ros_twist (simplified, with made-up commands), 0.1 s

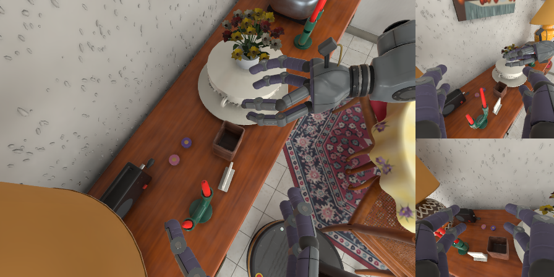R 654 -247 1447, 85 37 -37, 29 -92 -27, 93, tips 22 -60 176, 22 52 176, -22 52 176, -22 -52 176. L 565 17 1542, 72 -62 -31, -68 -72 -13, 151, tips 22 88 176, 22 -88 176, -22 -88 176, -22 88 176. Camera 590 35 1877, 21 -29 -93, -85 -53 -3

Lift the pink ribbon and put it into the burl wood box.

right_twist: {linear: {x: 0.108, y: 0.105, z: -0.177}, angular: {x: -0.22, y: 0.18, z: 0.29}}
right_gripper: {position: 0.081}
right_thumb: {thumb_x: 0.000, thumb_y: 0.027, thumb_z: 0.000}
right_index: {index_x: 0.000, index_y: -0.035, index_z: 0.000}
right_middle: {middle_x: 0.000, middle_y: -0.035, middle_z: 0.000}
right_ring: {ring_x: 0.000, ring_y: 0.035, ring_z: 0.000}
left_twist: {linear: {x: -0.001, y: -0.041, z: -0.009}, angular: {x: 0.16, y: 0.22, z: 0.02}}
left_gripper: {position: 0.151}
left_thumb: {thumb_x: 0.000, thumb_y: 0.000, thumb_z: 0.000}
left_index: {index_x: 0.000, index_y: 0.000, index_z: 0.000}
left_middle: {middle_x: 0.000, middle_y: 0.000, middle_z: 0.000}
left_ring: {ring_x: 0.000, ring_y: 0.000, ring_z: 0.000}
